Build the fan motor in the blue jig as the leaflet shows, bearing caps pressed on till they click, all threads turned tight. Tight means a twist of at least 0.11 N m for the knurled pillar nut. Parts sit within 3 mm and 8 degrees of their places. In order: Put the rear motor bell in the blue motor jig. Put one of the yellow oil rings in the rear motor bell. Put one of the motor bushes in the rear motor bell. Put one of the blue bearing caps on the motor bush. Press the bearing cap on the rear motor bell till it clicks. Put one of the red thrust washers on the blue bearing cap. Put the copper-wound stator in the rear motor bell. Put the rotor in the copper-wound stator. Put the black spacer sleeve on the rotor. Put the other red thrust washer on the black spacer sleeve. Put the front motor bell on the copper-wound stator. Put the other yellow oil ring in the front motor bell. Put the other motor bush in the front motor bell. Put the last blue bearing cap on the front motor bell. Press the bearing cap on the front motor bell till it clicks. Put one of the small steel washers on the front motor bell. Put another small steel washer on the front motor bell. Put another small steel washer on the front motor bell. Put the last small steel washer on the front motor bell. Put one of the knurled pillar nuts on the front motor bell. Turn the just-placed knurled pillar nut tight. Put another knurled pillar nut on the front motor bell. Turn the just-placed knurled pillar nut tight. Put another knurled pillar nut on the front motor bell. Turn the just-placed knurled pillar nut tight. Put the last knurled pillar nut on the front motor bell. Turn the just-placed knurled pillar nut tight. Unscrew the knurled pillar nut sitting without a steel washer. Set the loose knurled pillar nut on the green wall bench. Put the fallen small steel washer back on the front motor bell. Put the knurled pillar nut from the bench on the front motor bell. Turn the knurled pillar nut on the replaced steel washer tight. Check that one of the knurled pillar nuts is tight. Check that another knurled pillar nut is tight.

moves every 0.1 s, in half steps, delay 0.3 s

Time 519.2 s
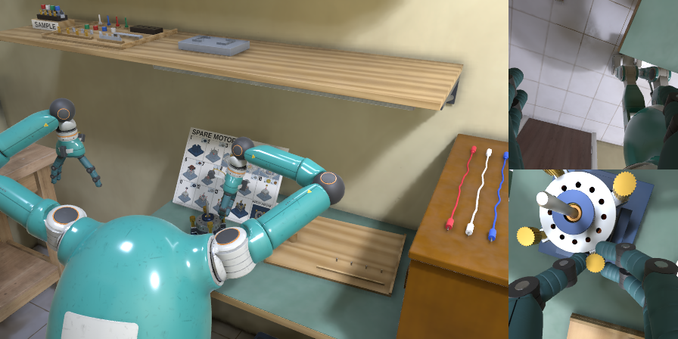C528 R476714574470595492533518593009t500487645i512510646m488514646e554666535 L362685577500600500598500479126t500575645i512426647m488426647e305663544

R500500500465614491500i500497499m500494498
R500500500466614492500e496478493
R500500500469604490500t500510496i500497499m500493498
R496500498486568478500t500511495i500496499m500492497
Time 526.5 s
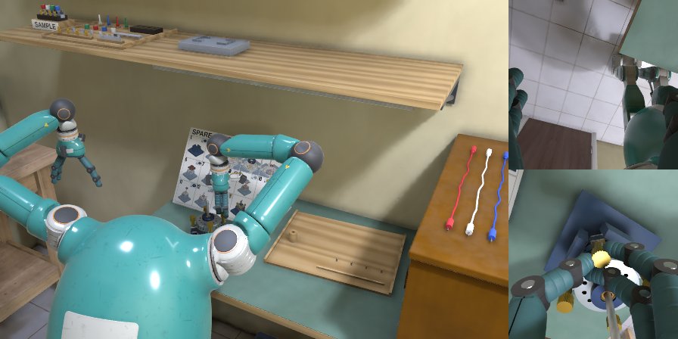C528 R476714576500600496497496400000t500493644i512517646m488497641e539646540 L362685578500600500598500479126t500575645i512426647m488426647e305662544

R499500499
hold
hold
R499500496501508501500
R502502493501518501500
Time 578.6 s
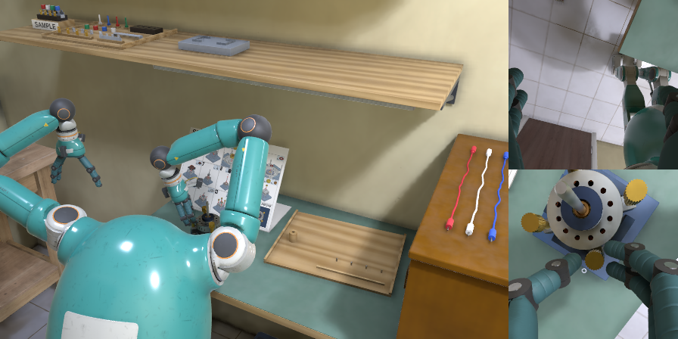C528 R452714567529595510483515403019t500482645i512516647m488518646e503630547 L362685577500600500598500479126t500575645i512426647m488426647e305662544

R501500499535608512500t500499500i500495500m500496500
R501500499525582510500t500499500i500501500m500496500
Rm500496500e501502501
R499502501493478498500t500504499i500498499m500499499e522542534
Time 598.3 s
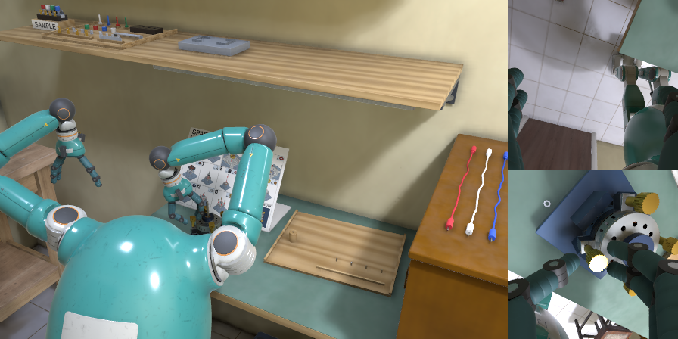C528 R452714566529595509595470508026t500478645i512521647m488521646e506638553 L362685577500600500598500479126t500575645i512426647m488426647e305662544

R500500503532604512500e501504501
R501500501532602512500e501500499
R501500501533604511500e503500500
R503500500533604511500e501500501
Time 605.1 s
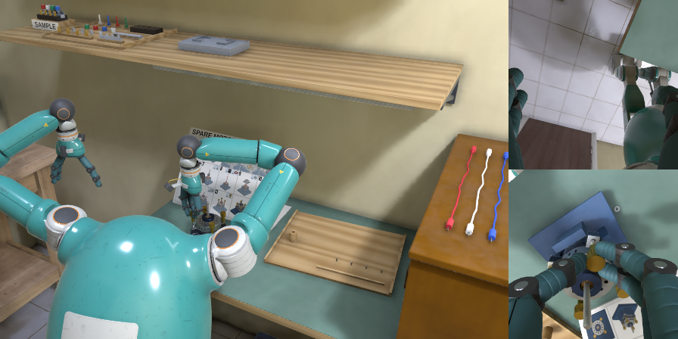C528 R454709566497600504443495582008t500486645i512510646m488512645e529658555 L362685577500600500598500479126t500575645i512426647m488426647e305662544

R481486527500520500500
R468502545500534500500
R461526559500544500500
R458544567500550500500e447510528
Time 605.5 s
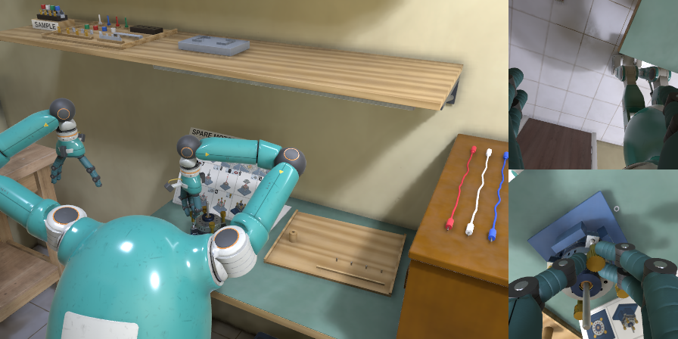C528 R452707569497600504449495586008t500486645i512510646m488512645e526657556 L362685577500600500598500479126t500575645i512426647m488426647e305662544

R455554570501552501500t500507497i500495498m500495499
R455560567503550500500t500508496i500494497m500494498
R458566561503546500500t500509496i500493497m500493498
R464564553503540500500
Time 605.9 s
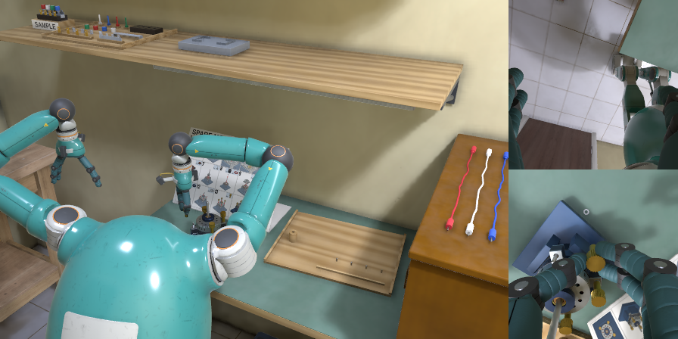C528 R442715583499600504482496598008t500486645i512510646m488512646e515660562 L362685577500600500598500479126t500575645i512426647m488426647e305662544

R470564545501534501500
R480556531501524501500
R489544518501512501500
R495524507501506501500t500507497i500495498m500494498
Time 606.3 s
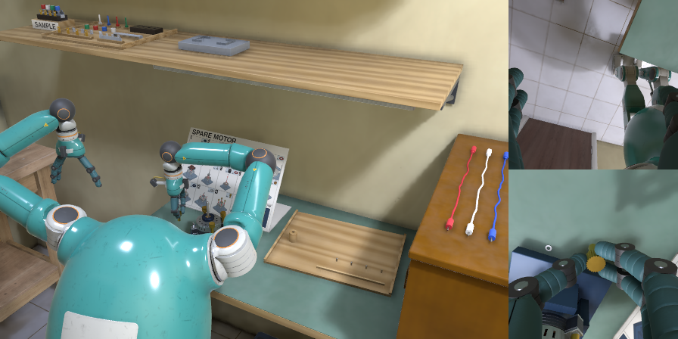C528 R435728593501600505510495599007t500487645i512510646m488512646e504667568 L362685577500600500598500479126t500575645i512426647m488426647e305662544

R499508501t500506498i500496498m500495498
hold
hold
R500500500i500496499
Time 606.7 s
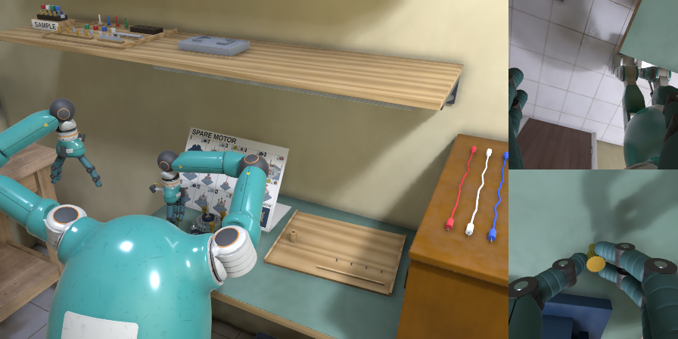C528 R433736597501600505520495598007t500487645i512510646m488512646e502671569 L362685577500600500598500479126t500575645i512426647m488426647e305662544

R497504500500500494500
R497508500502500490500
R497508500503500492500
R497508500502500496500
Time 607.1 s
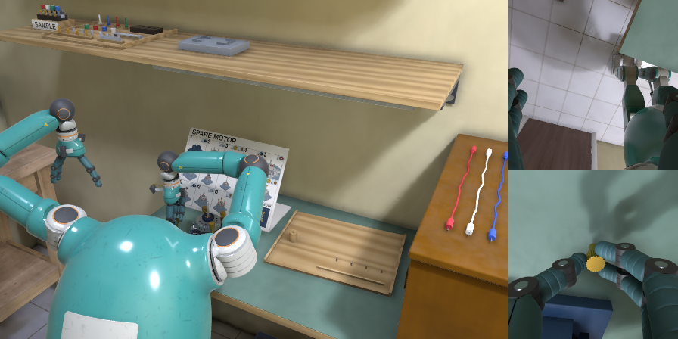C528 R433736597501600505520495598008t500486645i512510646m488512646e501671569 L362685577500600500598500479126t500575645i512426647m488426647e305662544

R497508500500500497500
R500506500
R500500500500500500500t500507497i500495498
hold
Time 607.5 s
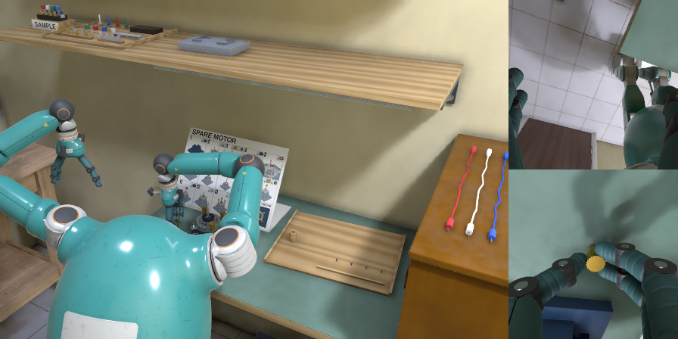C528 R432738597506600506519493598007t500486645i512510646m488512646e498671569 L362685577500600500598500479126t500575645i512426647m488426647e305662544

hold
hold
hold
hold
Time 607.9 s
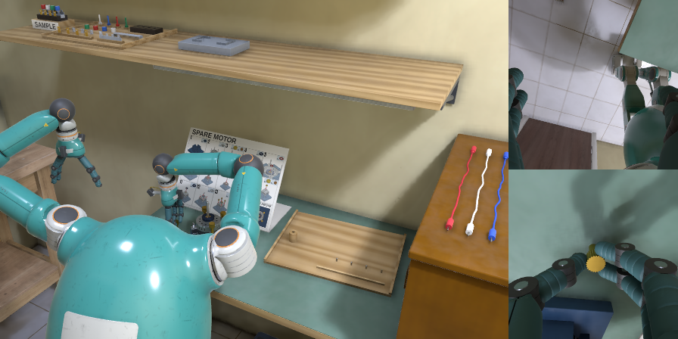C528 R432738597506600506519493598007t500487645i512510646m488512646e498671569 L362685577500600500598500479126t500575645i512426647m488426647e305662544

Rt500504499i500497499m500497499
Rt500501500i500499500m500499500
Rt500499500i500501500m500501500
Rt500498500i500503500m500503500
Rt500496500i500504500m500504500
Rt500493500i500509500m500506500
Rt500493500i500510500m500508500
Rm500505500
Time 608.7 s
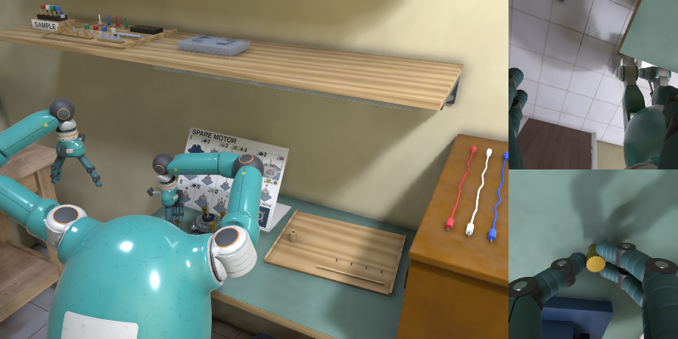C528 R432738597506600506519493598013t500484645i512512646m488515646e498671569 L362685577500600500598500479126t500575645i512426647m488426647e305662544

Ri500504500
Rm500501500
hold
hold
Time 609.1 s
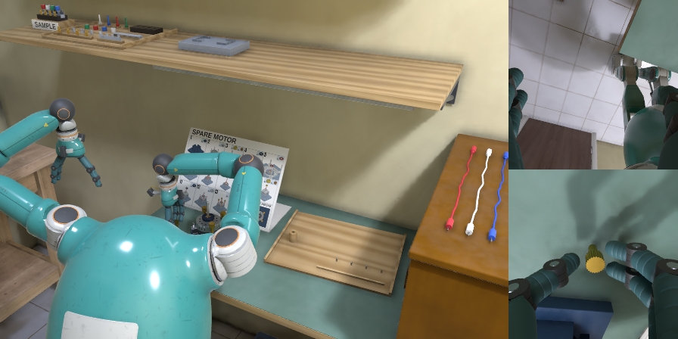C528 R432738597506600506519493598027t500477645i512521646m488521646e498671569 L362685577500600500598500479126t500575645i512426647m488426647e305662544

R500494500
R500480500
R500466500
R500464500
R500472500
R500486500
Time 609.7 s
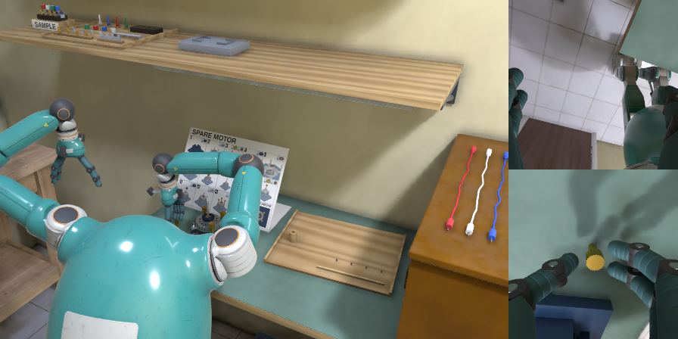C528 R432735597506600506519492598028t500477645i512522646m488522646e498669569 L362685577500600500598500479126t500575645i512426647m488426647e305662544

hold
hold
hold
Rt500495502i500505502m500506502
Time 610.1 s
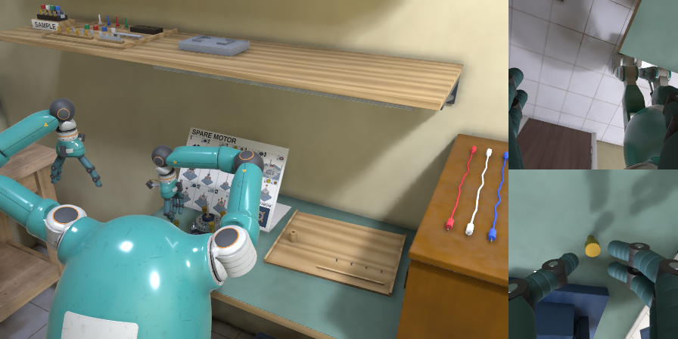C528 R432730597506600506519493598028t500477645i512522646m488522646e498667568 L362685577500600500598500479126t500575645i512426647m488426647e305662544

Rt500479505i500520505m500521505
Rt500463504i500536503m500538503
Rt500458499i500540499m500542499
Rt500471496i500533495m500532495
Rt500483495
Rt500492497
